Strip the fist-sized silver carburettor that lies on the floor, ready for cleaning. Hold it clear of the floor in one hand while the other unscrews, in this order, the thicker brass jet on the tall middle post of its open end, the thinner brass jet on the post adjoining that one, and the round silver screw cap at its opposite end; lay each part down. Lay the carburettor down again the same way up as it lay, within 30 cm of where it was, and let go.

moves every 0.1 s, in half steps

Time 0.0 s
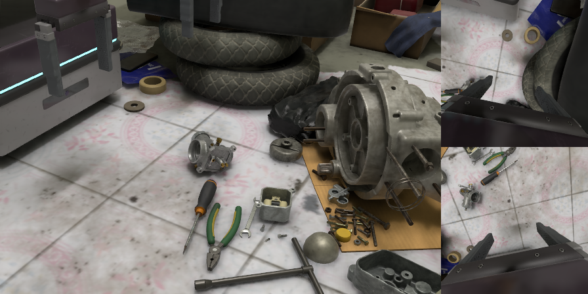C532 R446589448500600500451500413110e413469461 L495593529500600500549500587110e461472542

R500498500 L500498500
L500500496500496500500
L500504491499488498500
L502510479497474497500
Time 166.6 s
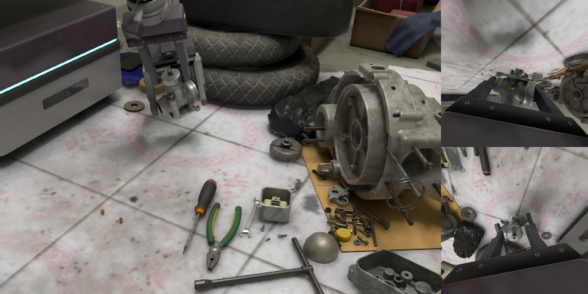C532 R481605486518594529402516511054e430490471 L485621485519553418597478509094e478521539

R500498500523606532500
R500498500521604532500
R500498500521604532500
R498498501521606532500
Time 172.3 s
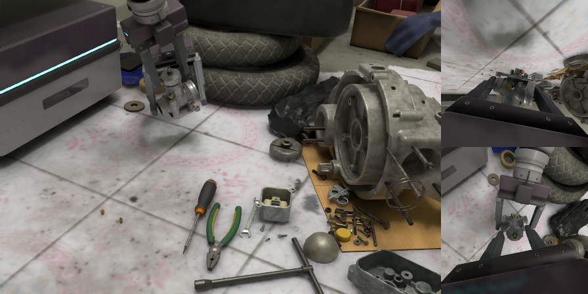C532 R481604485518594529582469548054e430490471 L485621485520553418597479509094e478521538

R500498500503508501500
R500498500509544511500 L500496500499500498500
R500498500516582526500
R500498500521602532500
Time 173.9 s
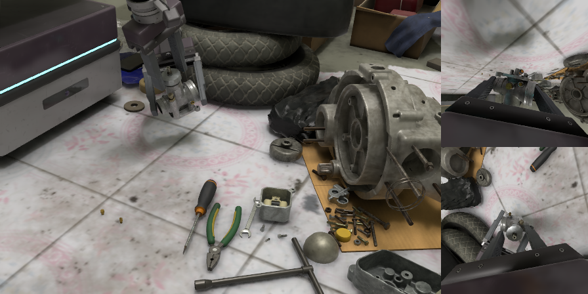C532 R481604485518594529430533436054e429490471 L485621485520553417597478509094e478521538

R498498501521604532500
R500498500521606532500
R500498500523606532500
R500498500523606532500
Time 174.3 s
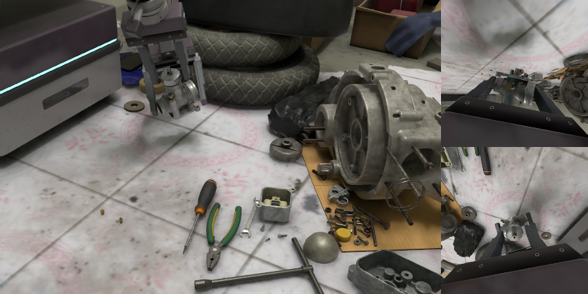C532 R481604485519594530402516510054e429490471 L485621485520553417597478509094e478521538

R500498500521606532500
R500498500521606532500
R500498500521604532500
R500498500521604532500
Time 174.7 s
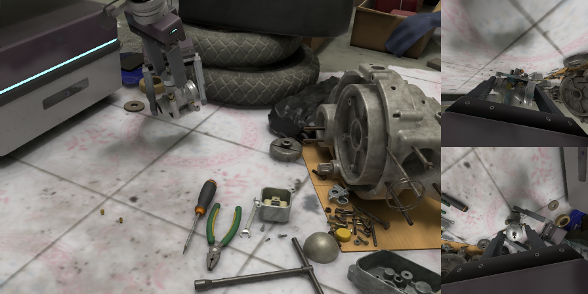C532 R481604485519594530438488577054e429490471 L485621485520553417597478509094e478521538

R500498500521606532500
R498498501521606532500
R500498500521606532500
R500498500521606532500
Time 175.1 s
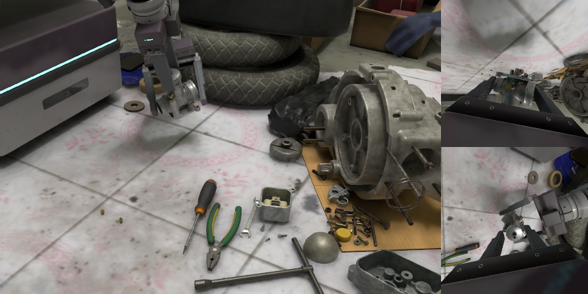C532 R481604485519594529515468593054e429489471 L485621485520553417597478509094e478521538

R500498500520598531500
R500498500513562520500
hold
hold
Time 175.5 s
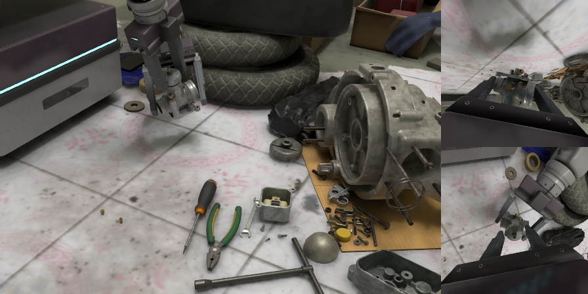C532 R481604485518594530552465578054e430490471 L485621485520553417597478509094e478521538

hold
R497498499500500500460
R497498499500500500460
R500498500499500498460
R500498500499500498490
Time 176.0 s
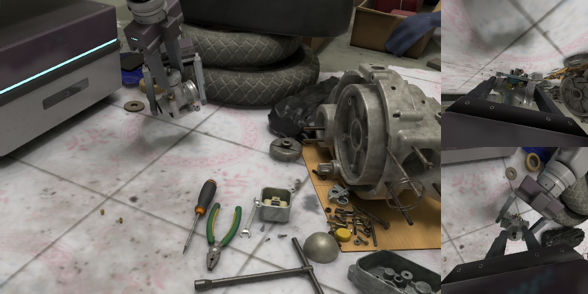C532 R481604485519594530552465578041e429490471 L485621485520553417597478509094e478521538

R500498500495476493490
R500498500487434480490
R500500500482404469500
R500498500479396468500
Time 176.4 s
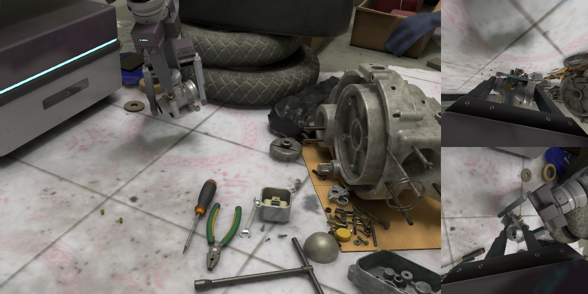C532 R481604485518594530511468594041e429490471 L485621485520553417597478509094e478521538

R500498500478396466500
R500498500478396466500
R500500500478394466500
R500500500478394466500
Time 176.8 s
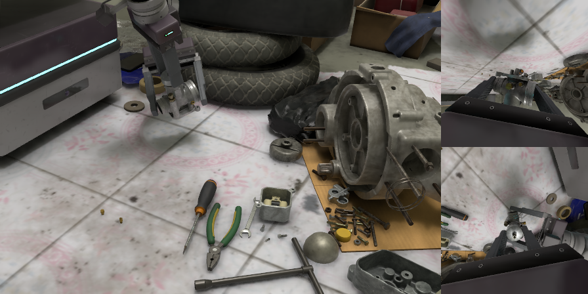C532 R481604485518594529435489575041e429490471 L485621485520553417597478509094e478521538

R500498500479394468500
R500498500479394468500
R500500500480394465500
R500500500480396465500
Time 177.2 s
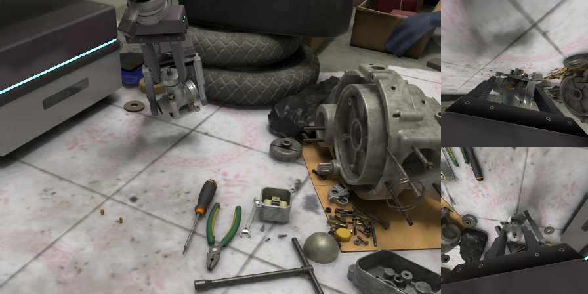C532 R481604485518594530402517506041e430490471 L485621485520553418597478509094e478521538

R500498500478396466500
R500498500478394466500
R500498500480394465500
R500500500480394465500
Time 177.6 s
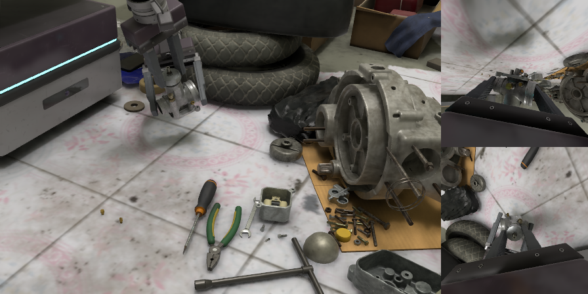C532 R481604485518594530434534433041e429490471 L485621485520553418597477509094e478521538

R500500500478394466500
R500498500478396466500
R500498500479396468500
R500500500479394468500
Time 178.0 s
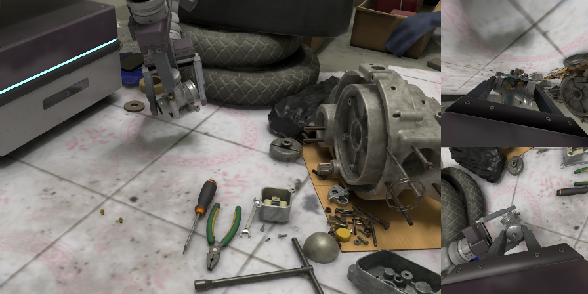C532 R481604485518594529509528404041e429490471 L485621485520553418597478509094e478521538

R500500500478394466500
R498500501478394466500
R498498501478394466500
R500500500478394466500
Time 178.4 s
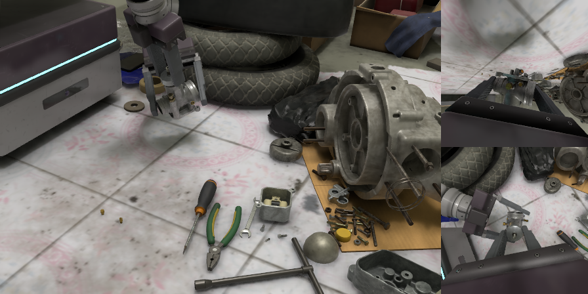C532 R481604485518594529572507431041e429489471 L485621485520553418597478509094e478521538

R500500500479394468500
R500500500479394468500
R500500500478394466500
R498500501478396466500
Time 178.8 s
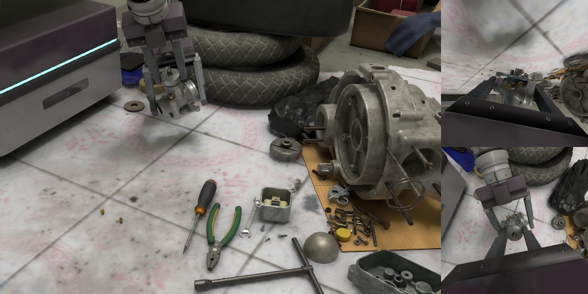C532 R481604485518594530596477514041e429490471 L485621485520553418597478509094e478521538

R498498501484418474500
R500500500492460486500
R500500500498490496500
hold
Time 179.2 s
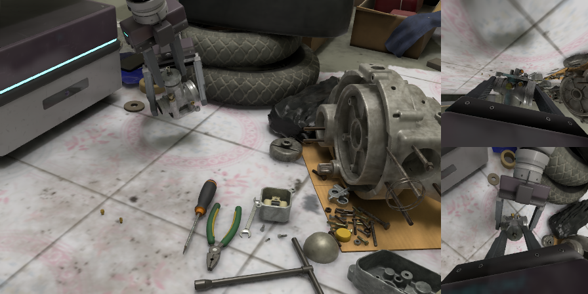C532 R481604485518594530581468549041e429490471 L485621485520553417597478509094e478521538

R500500500500500500500
hold
R500498500
R500496500
R500494500
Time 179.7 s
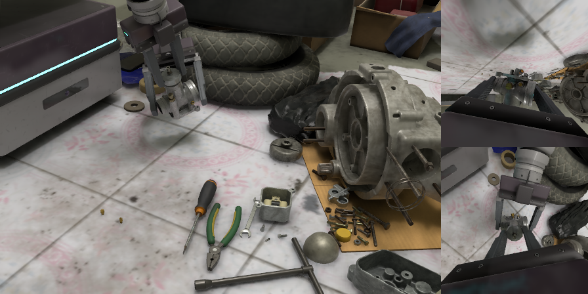C532 R481604485518594530581469549041e429490471 L485621485520553417597478509094e478521538

R497494499
hold
hold
hold
R499492498
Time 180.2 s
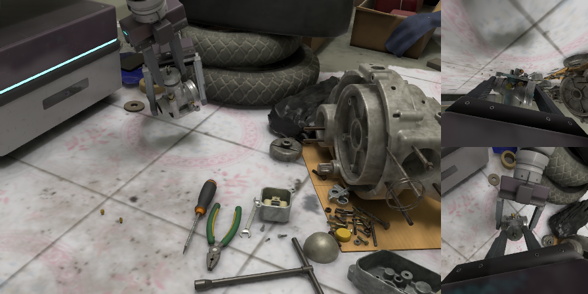C532 R480603485518594530581469549041e429489471 L485621485520553417597478509094e478521538

R498486495
R493478490500504500500
R491476484499508503500
R483484472498518510500
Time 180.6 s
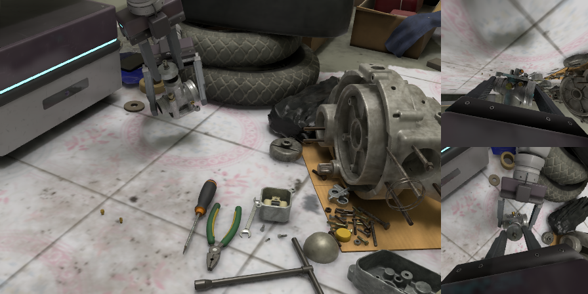C532 R479599482518594528584470546041e427486470 L485621485520553417597478509094e478521538

R475498459498532516500
R467508445497548519500 L498496501502502499500
R462514434494558522500 L497494497502506499500
R460518428493564523500 L487490490501514497500
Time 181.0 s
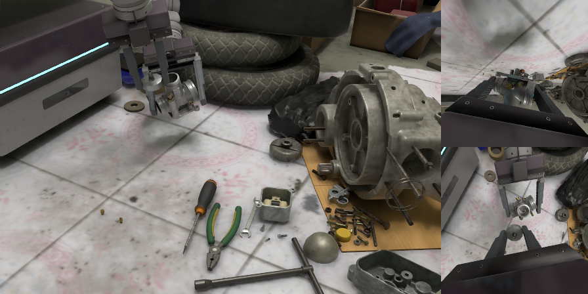C532 R472601470513597521598484512041e426484466 L484620484517554417597478506094e478521538

R460526428493566523500 L478488484501524497500
R464540437492566521500 L466484478502538495500
R470556448491564519500 L456482476503548492500
R478576460489564516500 L454484481506554489500
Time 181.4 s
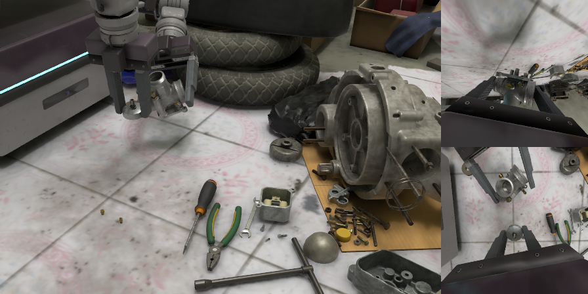C532 R465609458506599512595497470041e427489461 L477618480498555416595474482094e478517537

R482592469490562511500 L456490489510556487500
R484600474491560509500 L463496495511556484500
R488600477491560509500 L470502500509556481500
R489588481492552506500 L476506506510554478500
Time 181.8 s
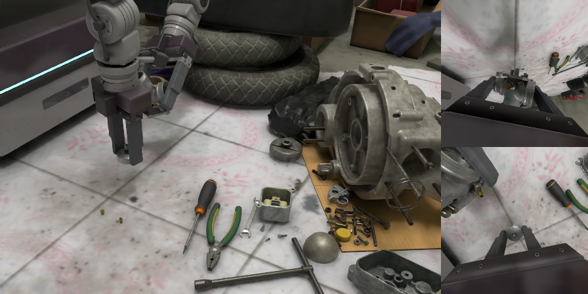C532 R462630452501600504573502431041e432506459 L469617478472562427575467443094e476513533

R491572484493540503500 L484510509511552475500
R496552491496526500500 L493514510510552474500
R498534496497514499500 L501518513509552472500
R499522498 L512522512510550469500
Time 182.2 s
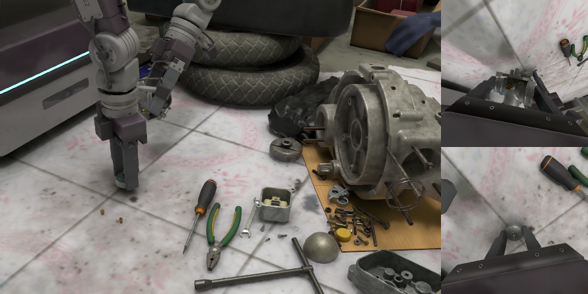C532 R461643450500600500556500417041e433518459 L468622481459576449535462415094e473512528

R500514500 L520524511511550467500
R500508500 L530524509510550463500
L537524505507548462500
R500500500 L546524500506546460500
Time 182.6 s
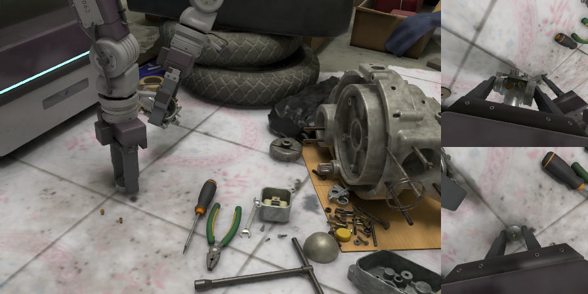C532 R461645450500600500556500417041e433520459 L474628482467589469491465407094e470512523

L552524494506546458500
L556522488504546459500
L562520481501546458500
L565518474500544454500
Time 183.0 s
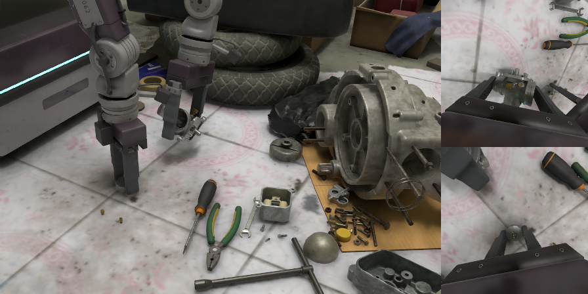C532 R461645450500600500556500417041e433520459 L487634479487597480450476417094e467516517

L565514465500544454500
L563510459498542455500
L558508457495538459500
L543508464494530467500
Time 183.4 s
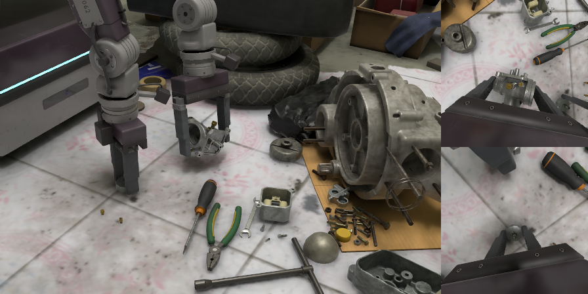C532 R461645450500600500556500417041e433520459 L500637471511597478423495436094e463520513

L530512474497520477500
L515518485499510487500
L505524496498504496500
L500520500
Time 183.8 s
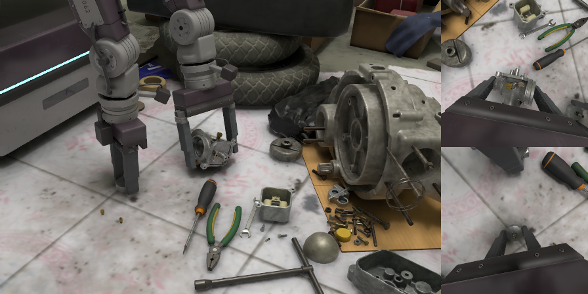C532 R461645450500600500556500417041e433520459 L503642468517596476419500442094e462527512

L501514502
L500506500499500498500
L500502500
hold
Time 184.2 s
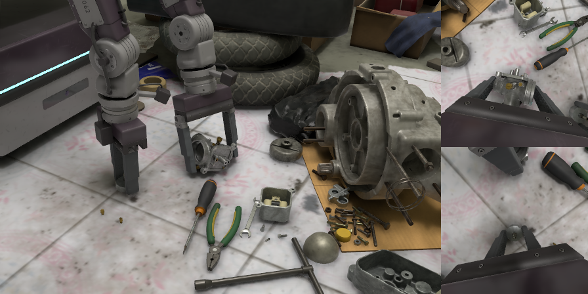C532 R461645450500600500556500417041e433520459 L503644468517595476419500442094e462529513

hold
R500498500500500500518 L501500502500500500516
hold
hold
hold
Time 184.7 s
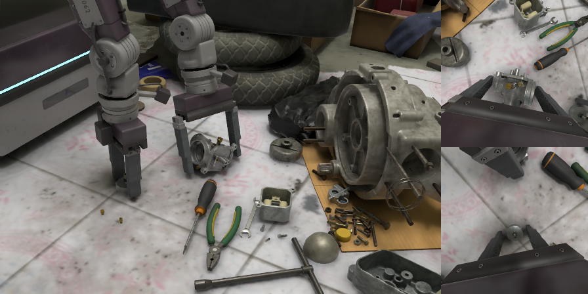C532 R461645450500600500556500417059e433520459 L503644468517596476419500442110e462530513

hold
hold
R498490501 L498486501
R498478501 L495474504
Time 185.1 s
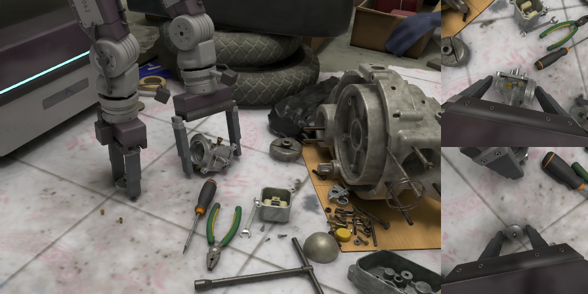C532 R461645450500600500556500417059e433520459 L503643468517596476419500442110e462529513

R500458500 L491456510
R500442500 L489442516
R500426500 L489432516
R500422500 L490432513
